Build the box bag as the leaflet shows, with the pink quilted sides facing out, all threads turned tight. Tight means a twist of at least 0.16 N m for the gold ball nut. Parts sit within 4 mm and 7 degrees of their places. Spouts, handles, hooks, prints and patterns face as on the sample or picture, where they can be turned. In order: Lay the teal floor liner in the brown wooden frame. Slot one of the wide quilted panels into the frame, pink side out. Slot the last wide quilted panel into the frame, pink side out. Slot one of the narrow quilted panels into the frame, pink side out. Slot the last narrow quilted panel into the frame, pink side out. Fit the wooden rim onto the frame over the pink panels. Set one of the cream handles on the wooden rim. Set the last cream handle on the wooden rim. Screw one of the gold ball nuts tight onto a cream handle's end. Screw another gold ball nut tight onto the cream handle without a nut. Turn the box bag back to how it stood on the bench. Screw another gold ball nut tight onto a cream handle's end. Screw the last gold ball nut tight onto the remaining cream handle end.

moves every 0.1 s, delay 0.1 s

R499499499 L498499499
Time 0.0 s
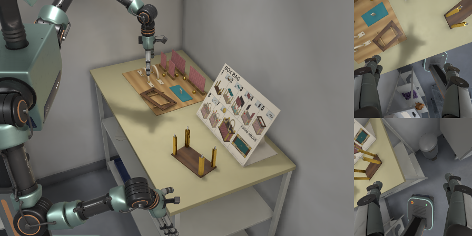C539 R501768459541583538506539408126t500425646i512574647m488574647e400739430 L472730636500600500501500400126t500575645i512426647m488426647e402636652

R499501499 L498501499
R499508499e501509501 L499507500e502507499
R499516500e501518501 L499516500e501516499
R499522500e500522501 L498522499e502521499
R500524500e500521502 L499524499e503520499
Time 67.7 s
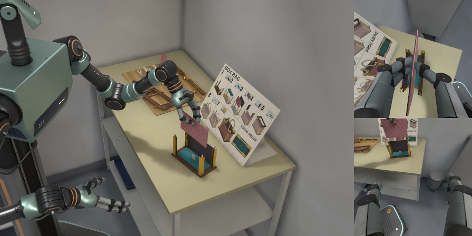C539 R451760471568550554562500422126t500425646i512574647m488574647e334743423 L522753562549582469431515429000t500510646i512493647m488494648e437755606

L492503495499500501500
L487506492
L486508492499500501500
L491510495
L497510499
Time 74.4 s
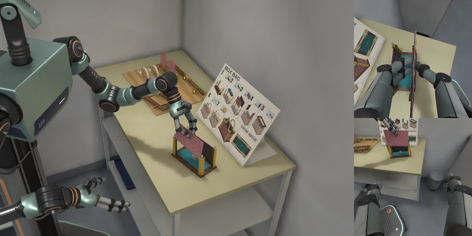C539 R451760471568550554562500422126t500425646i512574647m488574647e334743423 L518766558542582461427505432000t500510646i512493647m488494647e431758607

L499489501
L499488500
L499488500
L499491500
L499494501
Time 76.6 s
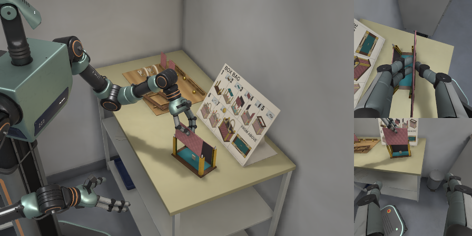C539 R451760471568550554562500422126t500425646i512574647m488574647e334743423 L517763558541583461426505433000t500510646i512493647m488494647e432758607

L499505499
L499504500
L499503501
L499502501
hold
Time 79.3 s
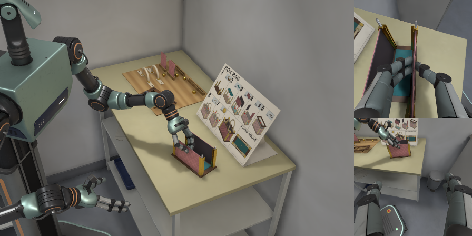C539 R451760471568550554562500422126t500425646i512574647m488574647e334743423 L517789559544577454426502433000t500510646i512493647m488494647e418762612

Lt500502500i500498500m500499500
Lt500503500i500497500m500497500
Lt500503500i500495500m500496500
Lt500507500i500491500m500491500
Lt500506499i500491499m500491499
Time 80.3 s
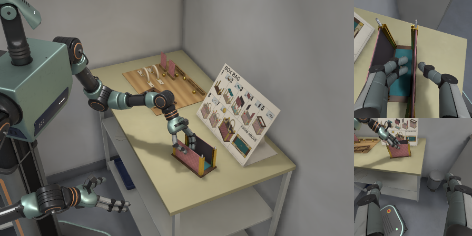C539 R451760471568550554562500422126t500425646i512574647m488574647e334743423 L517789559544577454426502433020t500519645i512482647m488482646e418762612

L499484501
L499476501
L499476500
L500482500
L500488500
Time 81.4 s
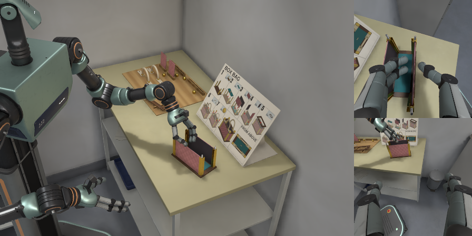C539 R451760471568550554562500422126t500425646i512574647m488574647e334743423 L517778559544577454426502433020t500519645i512482647m488482646e422760614

L516493512503515501500
L522488517503519502500
L520488516502517502500
L512491511502511501500
L505494505501506500500
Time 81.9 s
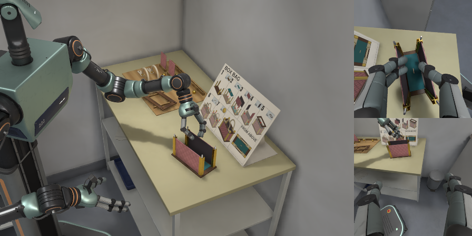C539 R451760471568550554562500421126t500425646i512574647m488574647e334743423 L526774566528581448411502455022t500520645i512481647m488481646e435752617

hold
L498499500
hold
hold
hold
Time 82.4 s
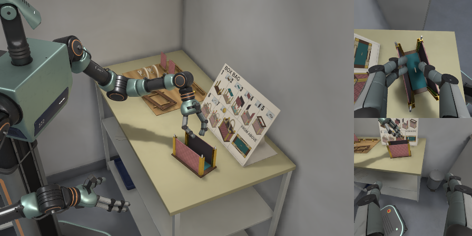C539 R451760471568550554562500422126t500425646i512574647m488574647e334743423 L526773566526581447409503458022t500520645i512481647m488481646e438751617

hold
L499500500
hold
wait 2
B501501503
B503505511
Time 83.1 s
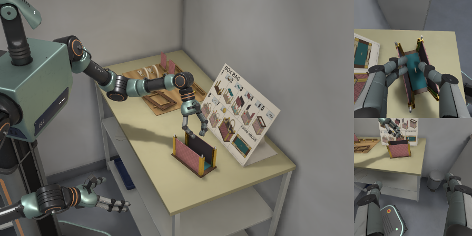C539 R451760471568550554562500422126t500425646i512574647m488574647e334743423 L526774566526581447409502458022t500520645i512481647m488481646e438751617

B506510522
B509515534
B512520545
L501500503 B514525556
B516529564
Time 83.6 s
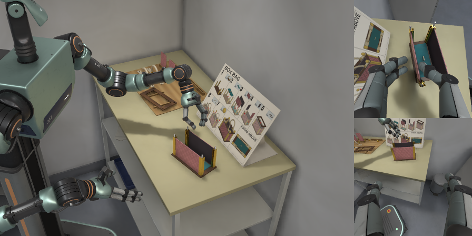C539 R461760484562550560569501428126t500425646i512574647m488574647e350743426 L528774586531581450414503450022t500520645i512481647m488481646e435751628

B517532570
B518534575
B518534577
B519535580
B519535578
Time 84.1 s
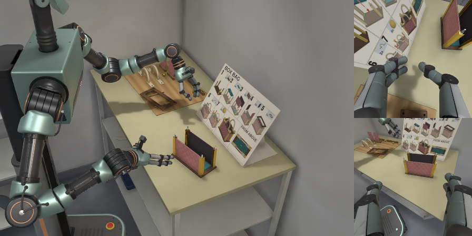C539 R485760527545550574586501448126t500425646i512574647m488574647e392743441 L522774642543581460430502429022t500520645i512481647m488481646e421751658

B518533574
B516530568
B515527562
B514524555
B511519544
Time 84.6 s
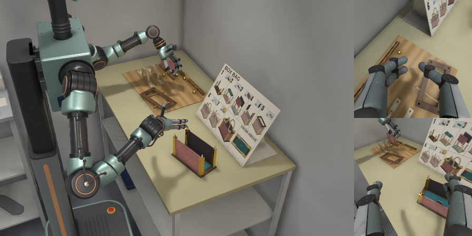C539 R496760575523550583596500473126t500425646i512574647m488574647e430743467 L500774697552581473451502413022t500520645i512481647m488481646e399751685

B508515533
B506510522
B503504510
hold
hold
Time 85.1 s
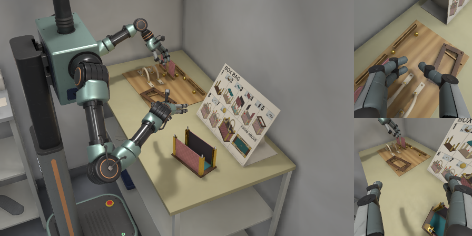C539 R496760596514550585599500484126t500425646i512574647m488574647e443743481 L487774717555581479461502408022t500520645i512481647m488481646e388751693

hold
hold
hold
hold
hold
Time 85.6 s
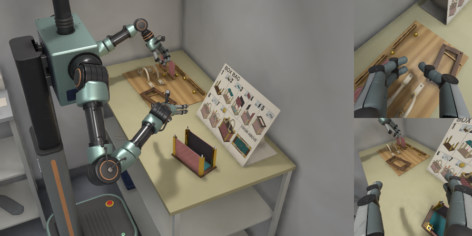C539 R496760595514550586599500484126t500425646i512574647m488574647e442743481 L488774716555581479461502408022t500520645i512481647m488481646e388751693

hold
L500499503501503500500
L502500509502506500500
L505501518504511500500
L507502527505516501500
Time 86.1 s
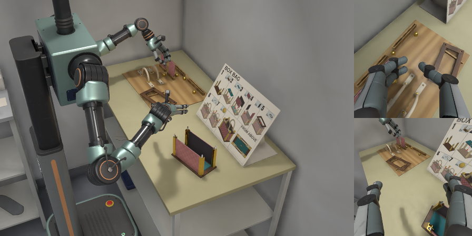C539 R496760595514550586599500484126t500425646i512574647m488574647e442743481 L489774719554581477455504411022t500520645i512481647m488481646e392749695

L509503533507520500500
L510504536508522499500
L510506533508522498500
L509507528507520498500
L506507519505514498500
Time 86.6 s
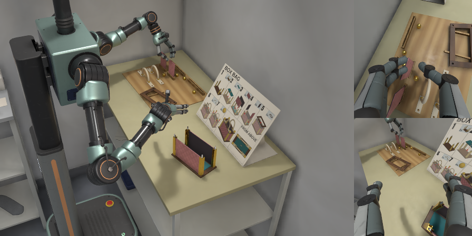C539 R496760595514550586599500484126t500425646i512574647m488574647e442743481 L493776735545584469429514431022t500520645i512481647m488481646e407737700

L503504511504508499500
L500502504502504500500
hold
hold
hold
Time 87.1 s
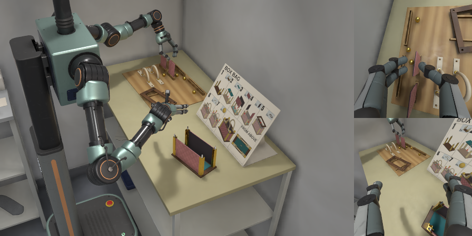C539 R496760595514550586599500484126t500425646i512574647m488574647e442743480 L496778740542584467419518444022t500520645i512481647m488481646e416728702

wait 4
L498498499
hold
hold
hold
L500498498503500502500
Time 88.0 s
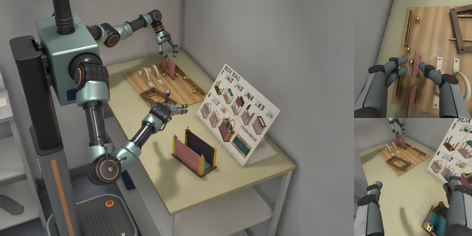C539 R496760595514550586599500484126t500425646i512574647m488574647e442743480 L495778740542585467419518444022t500520645i512481647m488481646e416728702

L502498497505500504500
L503498496507499507500
L504499496509499509500
L502505496508499507500
L500511497504500504500
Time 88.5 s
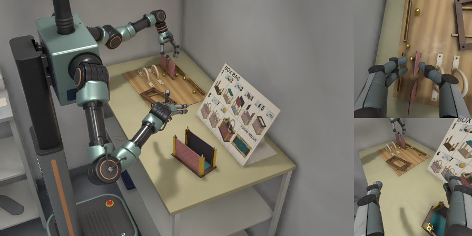C539 R496760595514550586599500484126t500425646i512574647m488574647e442743480 L497779739533592478418516445022t500520645i512481647m488481646e418729699

L498516499
L498516500
L497514499
L498510499
L498506499
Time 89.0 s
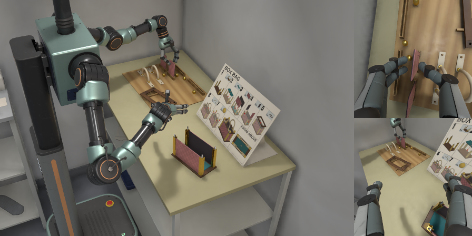C539 R496760595514550586599500484126t500425646i512574647m488574647e442743480 L496787739531593479418515445022t500520645i512481647m488481646e420731697

hold
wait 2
Lt500495500i500506500m500504500
hold
Lt500495500i500506500m500504500
Lt500495500i500506500m500504500
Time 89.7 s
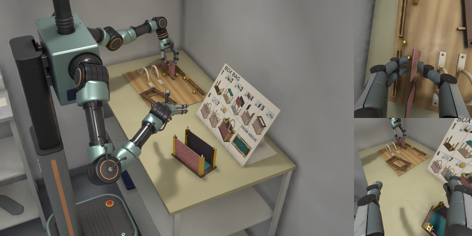C539 R496760595514550586599500484126t500425646i512574647m488574647e442743480 L496788739531593479418515445014t500516645i512485647m488484646e420731697

Lt500495500i500506500m500504500
Lt500495500i500506500m500504500
Lt500495500i500506499m500505500
Lt500495500i500505499m500505500
Lt500501500i500501499m500505500
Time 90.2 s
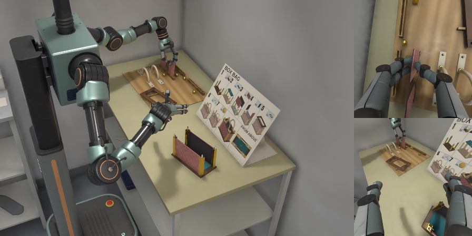C539 R496760595514550586599500484126t500425646i512574647m488574647e442743480 L496788739531593479418515445003t500510646i512492647m488489646e420731697

Lt500501499m500502500
Lt500495498i500504498m500502499
Lt500490496i500506498m500503498
Lt500488496i500508498m500504498
Lt500490496i500508497m500506497
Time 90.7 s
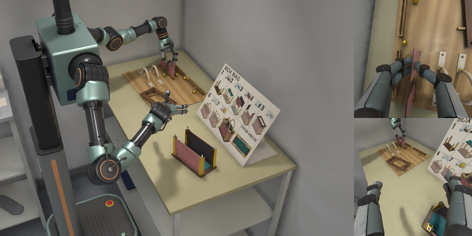C539 R496760595514550586599500484126t500425646i512574647m488574647e442743480 L496788739531593479418515445000t500509645i512492647m488492647e420731697

Lt500491496
hold
L499496499
L499491499
L500484500
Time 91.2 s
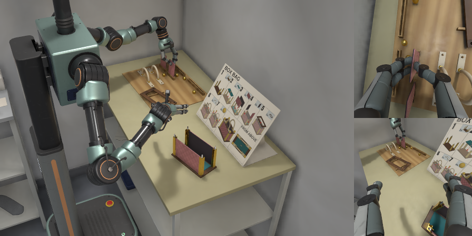C539 R496760595514550586599500484126t500425646i512574647m488574647e442743480 L496788739531593479418515445000t500508645i512492647m488492646e420731697

L500477500
L501475500
L500481500
L500488500
hold
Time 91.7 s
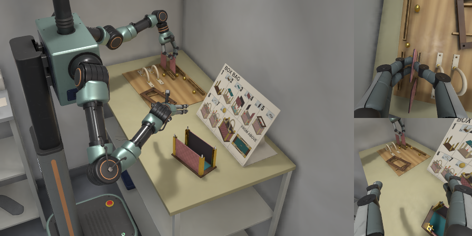C539 R496760595514550586599500484126t500425646i512574647m488574647e442743480 L497777739531593479418515445000t500508645i512493647m488491646e420729698

L499498499
hold
hold
L500497498500497500500
L501493495500493501500
L502488491499487502500
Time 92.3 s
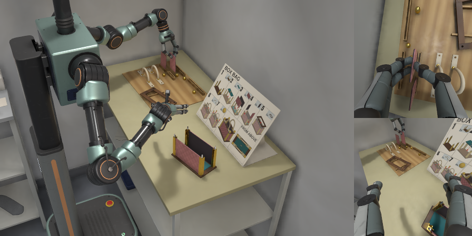C539 R496760595514550586599500484126t500425646i512574647m488574647e442743480 L497776739531593480419515443000t500508645i512493647m488491646e419730698

L504483487499481502500
L504479484499476501500
L502477480500473501500
L500477477501472500500
L499477475502471500500
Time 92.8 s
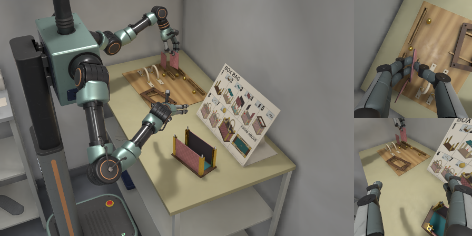C539 R496760595514550586599500484126t500425646i512574647m488574647e442743480 L500766731534594493448513415000t500508645i512493647m488491646e417739692

L499477475501472500500
L499477475500472499500
L498480476499472498500
L498481476499472496500
L498483479500475495500
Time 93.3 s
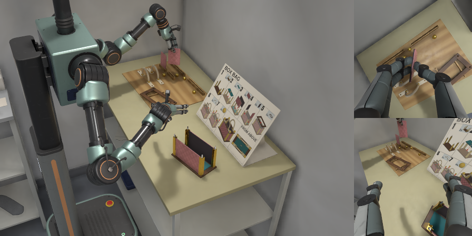C539 R496760595514550586599500484126t500425646i512574647m488574647e442743481 L499755718535593513498514401000t500508645i512493647m488491646e420746680

L497486482500478495500
L497491488500485496500
L498495493500491497500
hold
L499498499
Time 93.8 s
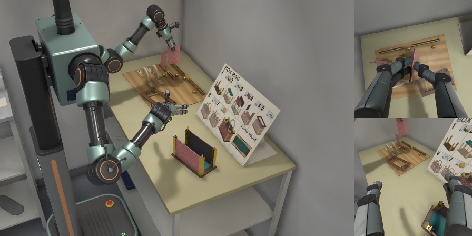C539 R496760594514550586599500484126t500425646i512574647m488574647e442743481 L499750711537590523529513405000t500508645i512493647m488491646e422748671

L499499500500500500500
hold
hold
B497494493
B491485481
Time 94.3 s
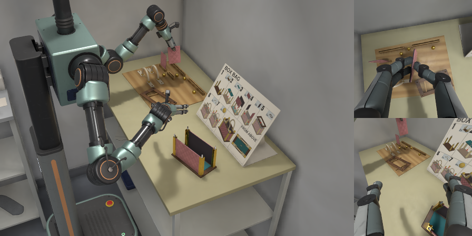C539 R496760594514550585599500483126t500425646i512574647m488574647e442743479 L500750710537590523528513405000t500508645i512493647m488491646e423748670

B484475467
B477466456
B471456444
B468451437
B465448432
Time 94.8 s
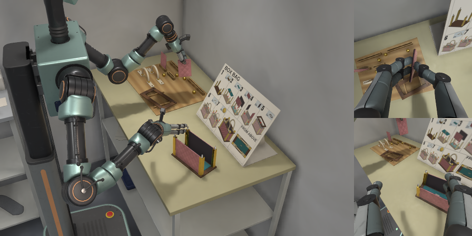C539 R493760557527550582595500469126t500425646i512574647m488574647e426742456 L514750672540590517513513402000t500508645i512493647m488491646e431749648

B464448430
B463446428
B465449432
B468454439
B472460446
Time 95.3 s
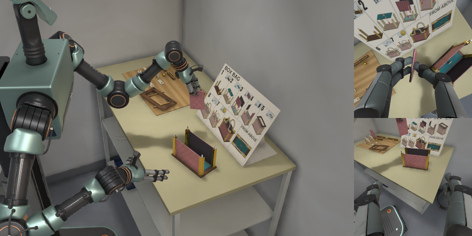C539 R474760492549550572583501444126t500425646i512574647m488574647e377742412 L526750597543590506486513402000t500508645i512493647m488491646e439748593

B479468456
B486477470
Lt500492496i500508496 B492487482
hold
hold
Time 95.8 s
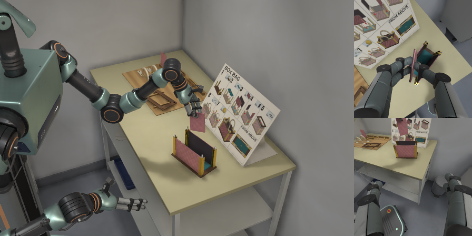C539 R462760471556550567577501436126t500425646i512574647m488574647e358744402 L524750570544590502476514404000t500509645i512493647m488491646e439748576

hold
hold
hold
hold
L498499500
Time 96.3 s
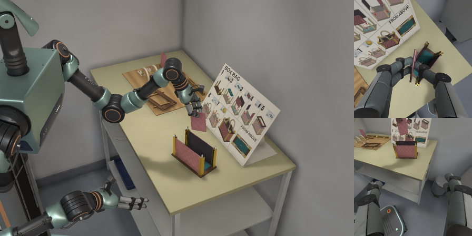C539 R463760472556550566577500436126t500425646i512574647m488574647e358743402 L525750571544590501476513404000t500509645i512493646m488491646e439748576

hold
hold
hold
L500499499500497500500
L502500496500493501500
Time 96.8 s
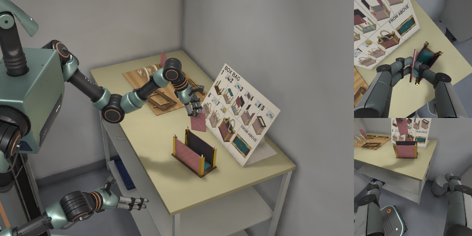C539 R463760472556550566577500436126t500425646i512574647m488574647e358743402 L525750571543590502477513404000t500509645i512493646m488491646e439748576

L506501492500487502500
L510503490501481503500
L512503487500475504500
L512502486500472505500
L512501486500471505500
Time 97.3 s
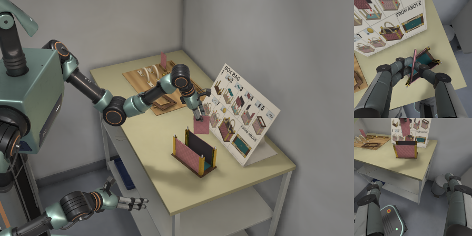C539 R463760472556550566577500436126t500425646i512574647m488574647e358743402 L530752565533593517514513402000t500509645i512493646m488491646e445741563

L511501486499472505500t500492497i500507498m500507497
L511501485498472504500
L510501486498473504500
L506500488498475504500
L502498491497477503500
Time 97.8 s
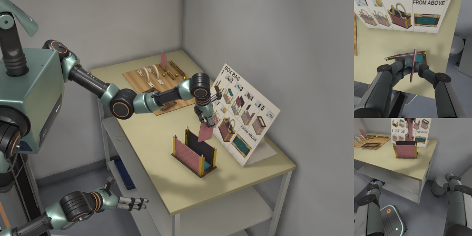C539 R463760472556550566577500436126t500425646i512574647m488574647e358743402 L536753558513595527559514420000t500509646i512493647m488492646e455725557

L500498494497484502500
L499498496498490501500
hold
L498499501500499500500
hold
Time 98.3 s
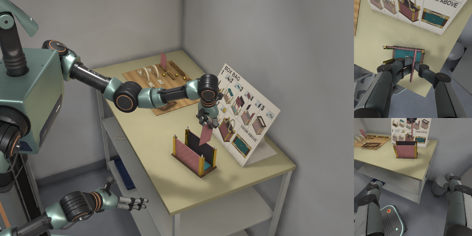C539 R463760472556550567577500436126t500425646i512574647m488574647e358743401 L536752556507596526571514431000t500509646i512493647m488492646e457719556

hold
L499499501
hold
L500500499499500500500
L502502496499500499500
L505505492498499499500
L508508488498499498500
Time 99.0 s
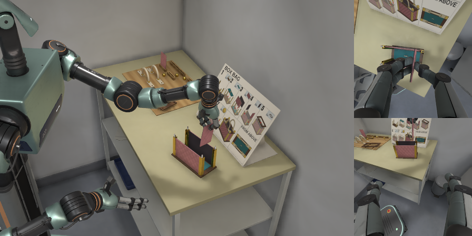C539 R463760472556550567577500436126t500425646i512574647m488574647e358743401 L537753554507596525571513431000t500509646i512493647m488492646e457718556

L507508490498499498500
L503509496
L500510500
L499509502
L499506502
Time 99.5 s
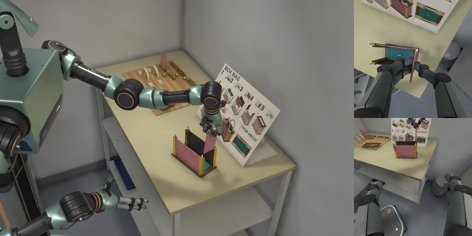C539 R463760472556550567577500436126t500425646i512574647m488574647e358743401 L540759551508597523572510432000t500509646i512493647m488492646e458716555

hold
hold
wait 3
L498499502
hold
hold
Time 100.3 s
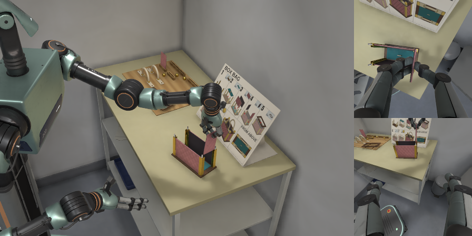C539 R463760472556550567577500436126t500425646i512574647m488574647e358743401 L540760551508597523572510432000t500509646i512493647m488492646e458716555

hold
L498502501
L497504500
L498504501
L499504501
L500504502
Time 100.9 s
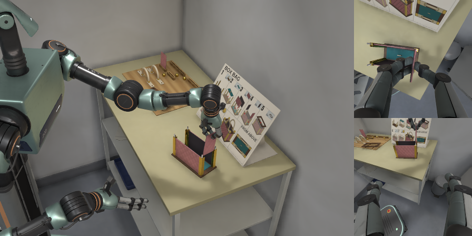C539 R463760472556550567577500436126t500425646i512574647m488574647e358743401 L540762551508597523572510432000t500509646i512493647m488492646e458717555

L500505502
L500504502
L499504502
hold
hold
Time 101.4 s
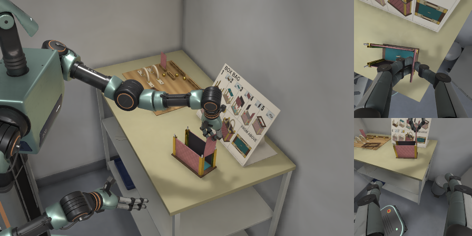C539 R463760472556550567577500436126t500425646i512574647m488574647e358743401 L540765551508597523572510432000t500509646i512493647m488492646e458717556

L498499501
hold
L498500501
L497503499502500498500
L495506497504500496500
